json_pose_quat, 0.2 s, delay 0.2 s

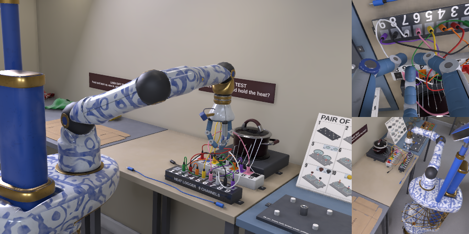R 350 -384 178, 0 -1 -100, 76 65 -1, 13, tips 0 -14 147, 13 8 147, -13 7 146. Base. Camera -832 -868 590, 84 48 -24, 50 -87 4
{"arm": {"position": [0.350, -0.384, 0.178], "rotation": [0.003, 0.416, 0.909, -0.006], "gripper": 0.013, "thumb": [0.000, -0.014, 0.147], "index": [0.013, 0.008, 0.147], "middle": [-0.013, 0.007, 0.146]}, "base": [0.000, 0.000, 0.000]}

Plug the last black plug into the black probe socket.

{"arm": {"position": [0.402, -0.286, 0.185], "rotation": [-0.001, 0.500, 0.866, -0.009], "thumb": [0.000, -0.015, 0.147], "index": [0.012, 0.007, 0.147]}}
